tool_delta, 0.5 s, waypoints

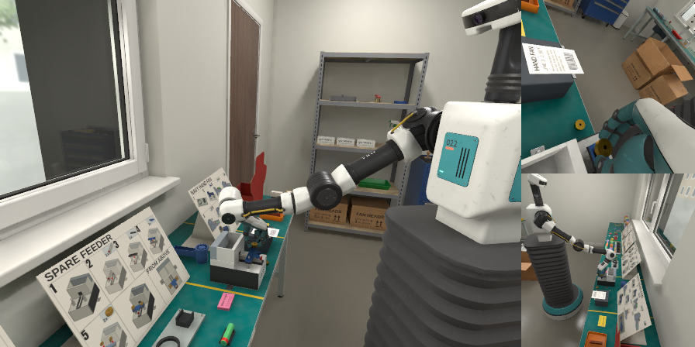R -1 548 963, 0 100 0, 90 0 43, 19, tips 15 30 124, 23 64 125, 6 63 125, -10 43 56, -22 42 51. Base. Camera 1424, 1 27 96, 100 -4 0

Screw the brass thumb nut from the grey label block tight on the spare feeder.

R499500500501499403516t500492500i500508500m500509500r500498506l501497505 B500500500
